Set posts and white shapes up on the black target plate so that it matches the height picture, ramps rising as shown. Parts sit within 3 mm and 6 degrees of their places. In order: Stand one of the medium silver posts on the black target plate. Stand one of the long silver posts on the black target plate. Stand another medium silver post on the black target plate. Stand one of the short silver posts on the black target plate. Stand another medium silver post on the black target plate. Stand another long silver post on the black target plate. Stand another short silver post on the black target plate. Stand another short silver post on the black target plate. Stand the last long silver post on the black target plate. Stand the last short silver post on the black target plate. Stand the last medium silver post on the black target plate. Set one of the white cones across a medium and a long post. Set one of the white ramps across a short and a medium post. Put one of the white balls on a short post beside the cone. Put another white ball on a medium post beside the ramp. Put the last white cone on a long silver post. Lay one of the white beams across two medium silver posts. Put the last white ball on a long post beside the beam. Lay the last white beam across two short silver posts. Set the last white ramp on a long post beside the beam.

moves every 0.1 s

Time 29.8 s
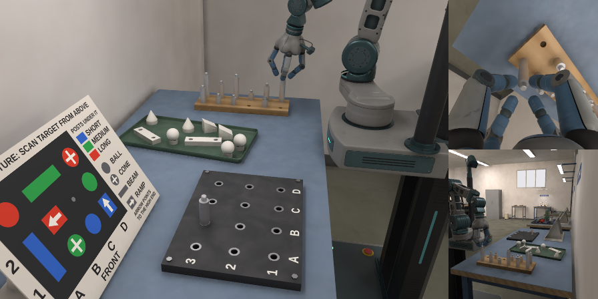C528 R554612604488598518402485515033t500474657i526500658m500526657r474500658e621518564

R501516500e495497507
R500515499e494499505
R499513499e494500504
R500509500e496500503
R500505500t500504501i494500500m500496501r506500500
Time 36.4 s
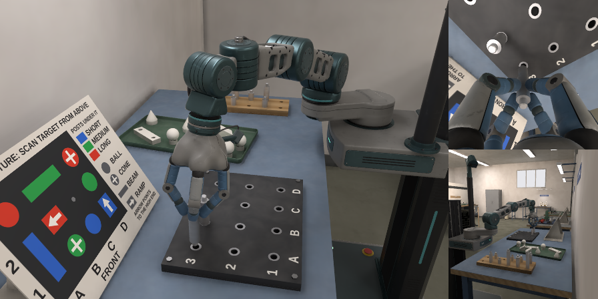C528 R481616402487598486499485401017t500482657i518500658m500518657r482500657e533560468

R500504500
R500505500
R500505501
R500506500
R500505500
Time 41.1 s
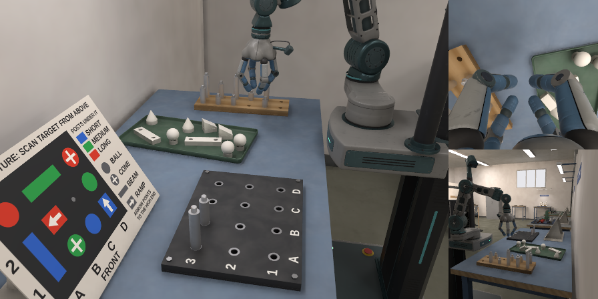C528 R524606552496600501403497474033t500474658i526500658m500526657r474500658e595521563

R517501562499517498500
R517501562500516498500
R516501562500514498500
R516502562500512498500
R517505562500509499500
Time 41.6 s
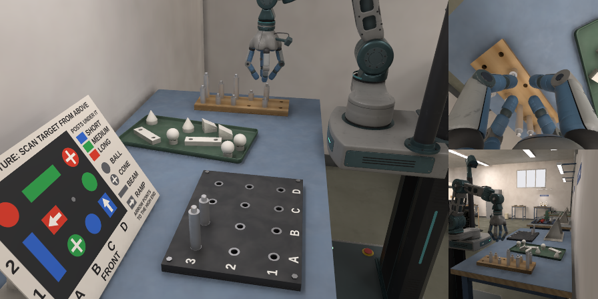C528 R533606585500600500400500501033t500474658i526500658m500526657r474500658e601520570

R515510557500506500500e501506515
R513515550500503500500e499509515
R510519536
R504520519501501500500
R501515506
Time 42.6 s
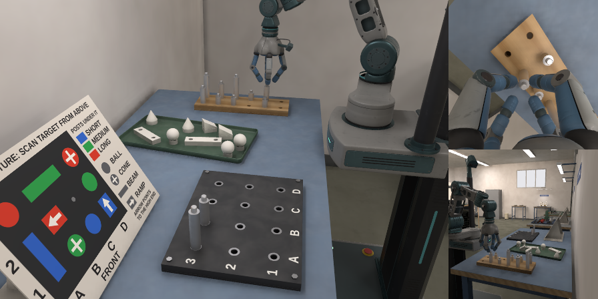C528 R540616608500600500400500508033t500474658i526500658m500526657r474500658e599524578

R500504499
R499508499500499500500
R499512499
R499515499
R500516500
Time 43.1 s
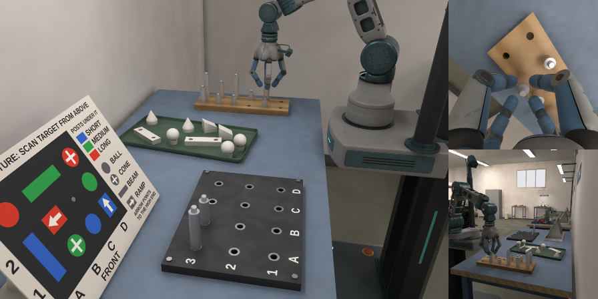C528 R540621607500600500400500507033t500474658i526500658m500526657r474500658e598525578

R500515500
R500511500
R500507500t500505500i494500500m500495500r505500500
R500504500
Rt500505500i494500500m500495500r505500500
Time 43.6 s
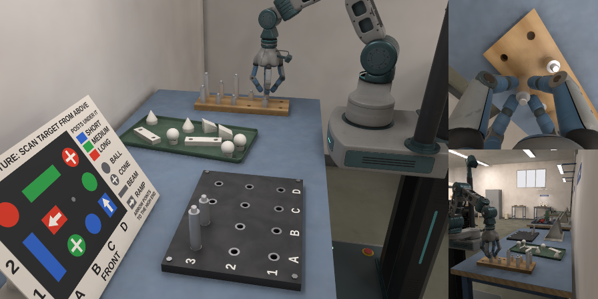C528 R539626607500600500400500507027t500477658i523500658m500523657r477500658e596526579

Rt500505500i494500500m500495500r506500500
Rt500505500i494500500m500495500r505500500
Rt500505500i494500500m500495500r506500500
Rt500502499i496500498m500497499r504500498
Rt500506496i489500494m500490495r511500494
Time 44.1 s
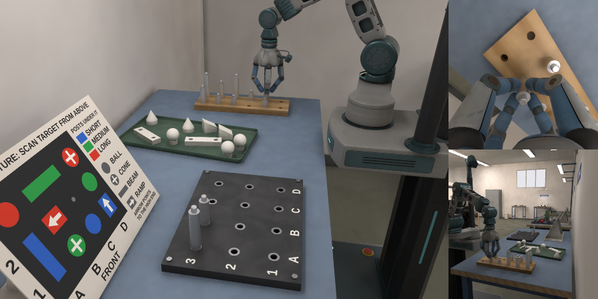C528 R540626607500600500400500507019t500482658i518500659m500519658r481500659e596526579

R500500500t500511494i483500490m500484491r517500490
Rt500512494i481500489m500482490r519500489
R500498500t500509495i484500491m500485492r516500492
R500494500t500507497i487500494m500488494r513500494
R500487500
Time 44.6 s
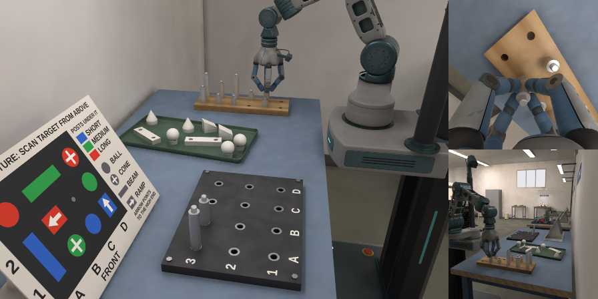C528 R540625607500600500400500507017t500482657i517500658m500518657r482500657e596526579

R500479500
R499472499i487500493
R498469493t500509496i485500492m500487493r515500493
R495469484t500510495i483500491m500485492r517500491
R490475467500499500500t500511495i482500490m500483491r518500490
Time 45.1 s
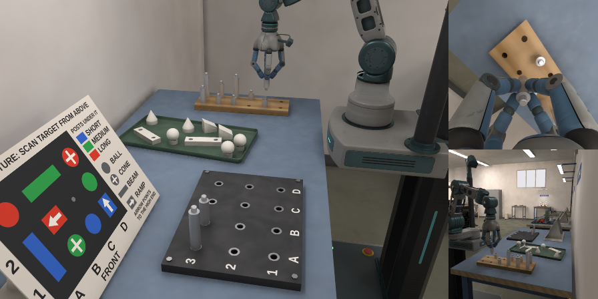C528 R538610603500600500400500507016t500483657i517500658m500518657r482500657e601522576

R486483451500496500500
R483491442500492499500
R482496439500489499500e492500486
R482500439500486500500e489501487
R483502438499483500500e487502487
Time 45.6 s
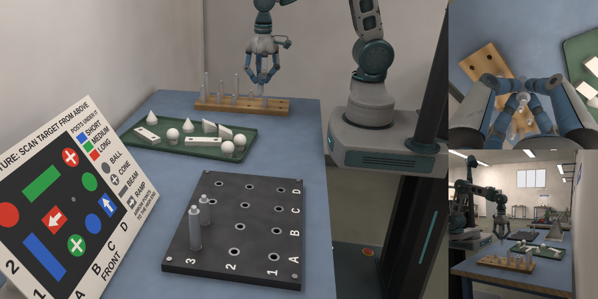C528 R529607572500600501401500488016t500483657i517500658m500518657r482500657e598521568

R482502439499481500500
R482502439499480500500
R482502438499479500500
R482503438500480500500
R482503439500480500500
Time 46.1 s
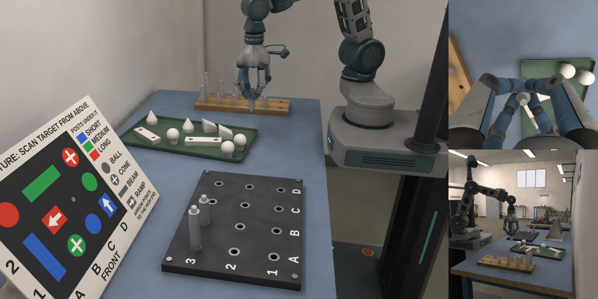C528 R519608540500600501411501454016t500483657i517500658m500518657r482500657e586522561

R483502439499480500500
R483502439499480500500e471511476
R482502439499480501500
R482502439500480501500
R482502439500481501500
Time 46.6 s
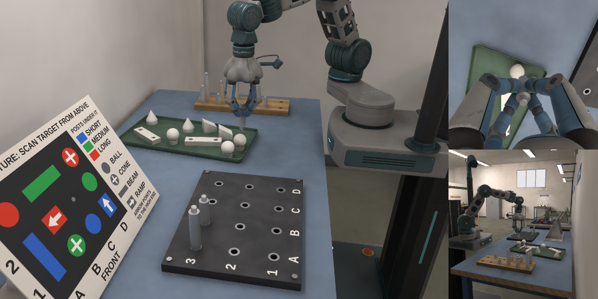C528 R509609508500600501434501425016t500483657i517500658m500518657r482500657e570527547

R482503439499481500500
R483503438499480500500
R482503439499480501500e470519462
R482502439500481501500
R483502439500482501500
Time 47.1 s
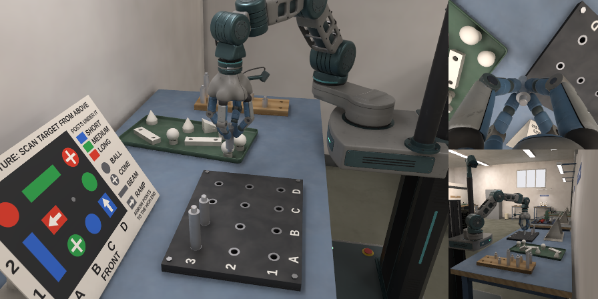C528 R499610475500600501464501407016t500483657i517500658m500518657r482500657e552536528

R482503438499483500500
R482506439499486500500
R483508441499490501500
R485513447499494501500e480525456
R488518457e484524463
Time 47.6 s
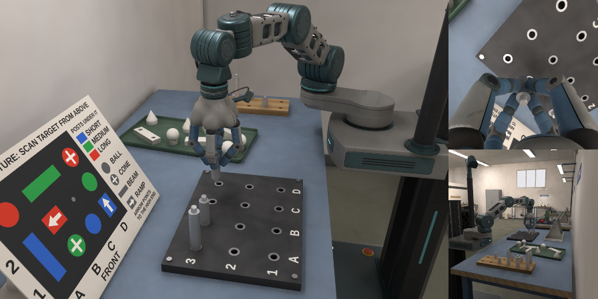C528 R491616445501600500484500401016t500483657i517500658m500518657r482500657e537547503

R492520474500500501500
R496517489
R499511498
hold
R500500501
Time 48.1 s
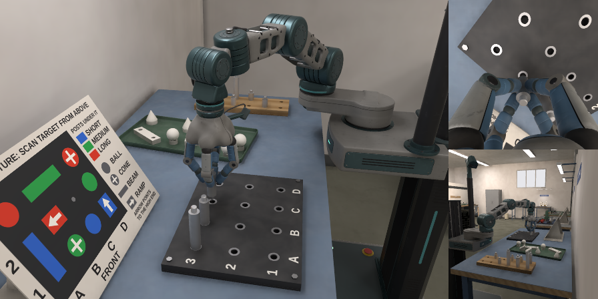C528 R489622440500600500483500401016t500483657i517500658m500518657r482500657e534553496

hold
hold
R500501501499500500500
R500502501
R500503502499500500500t500510495m499482490
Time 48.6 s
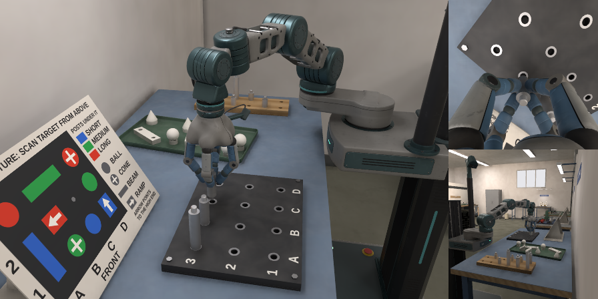C528 R489622440500600500483499401016t500483657i517500658m500518657r482500657e534553497

R501503501499500500500
R501504501
R500505501
R499506500
R500506500
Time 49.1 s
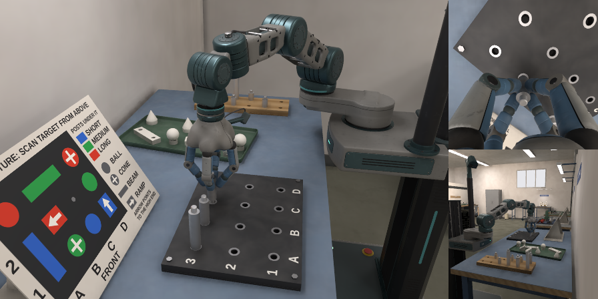C528 R489625441500600499483499401016t500483657i517500657m500518657r482500657e534553497

R500506500
R500505500
R500504500
R500503500
hold
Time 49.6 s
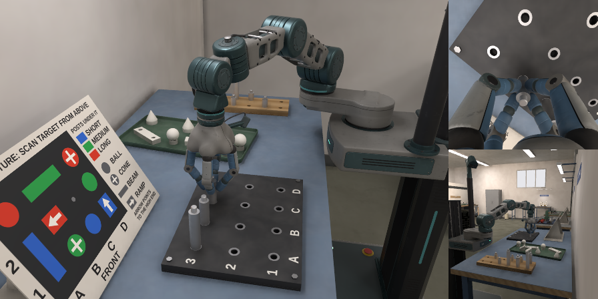C528 R489627441500600499483499401016t500483657i517500658m500518657r482500657e534554497

hold
Rt500508496i486500493m499487493r514500493
Rt500503499i495500498m500495498r505500498
Rt500499500i501500500m500501500r499500500
Rt500497500i503500500m500503500r497500500
Rt500495500i505500500m500505500r495500500
Rt500492500i508500500m500507500r493500500
Rt500494500i507500500
Ri504500500m500503500r497500500
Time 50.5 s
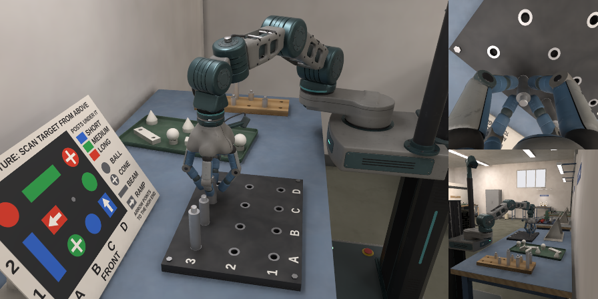C528 R489627441500600499483499401032t500475657i525500658m500525657r475500658e534554497

R500498500
R500491500
R501482501
R502473504
R503468511
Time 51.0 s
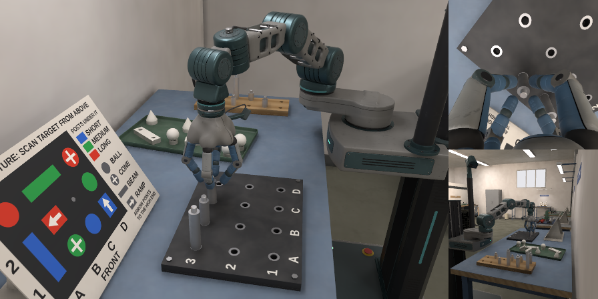C528 R489620441500600498483498401033t500474657i526500658m500526657r474500658e535551498

R507472527500501500500
R513479543500503500500e517480537
R517486555500506500500e523479546
R518493559500510499500e525479550
R518498561500514499500e527479548
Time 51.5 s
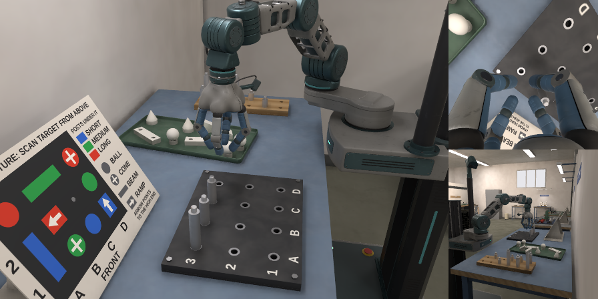C528 R496611463499600498475498403033t500474657i526500658m500526657r474500658e545541518

R519501562501518499500e530483545
R519501562501519499500
R519501561501520499500
R518502562500520499500
R518502562500520499500
